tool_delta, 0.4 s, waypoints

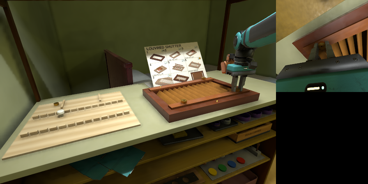R 470 280 670, -1 100 0, -100 0 -8, 24. Base. Camera 346, -2 37 93, 100 7 0

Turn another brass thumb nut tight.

R501500500500500620496 B500500500
